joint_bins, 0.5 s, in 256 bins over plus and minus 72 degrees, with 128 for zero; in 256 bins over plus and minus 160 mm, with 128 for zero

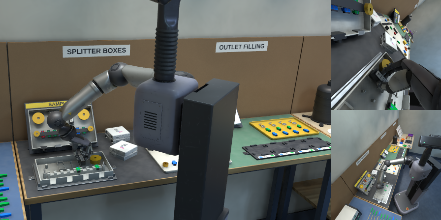R joints 89 19 51 73 104 90 1, 459 -148 38, -1 1 -100, -66 -75 0, 13, tips 13 26 104, 20 52 105, 5 52 105, -8 36 47. Torso joints 835. Base. Camera -486 1126 857, 40 -85 -36, -89 -44 6

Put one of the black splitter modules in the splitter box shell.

127 127 128 126 128 128 127 2 128 128 128 128 128 128 128 128 128 128 128 128 128 128 128 128
